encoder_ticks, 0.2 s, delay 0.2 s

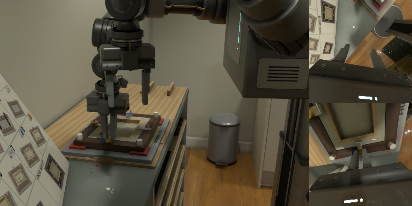R joints 95 -11 -109 81 -71 8 100, 477 61 68, 0 0 -100, -99 13 0, 12. L joints 130 37 -119 135 -66 20 110, 396 250 235, 0 0 -100, -96 -28 0, 64. Torso joints 799. Base. Camera 300 968 472, 5 -95 -32, -100 -5 1
3127,1922,803,2968,1244,2138,3187,12,3525,2472,690,3582,1302,2272,3303,64,799,0,0,2048

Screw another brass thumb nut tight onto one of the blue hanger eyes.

3116,1922,809,2959,1235,2130,3319,12,3522,2471,689,3580,1302,2270,3301,64,801,0,0,2048
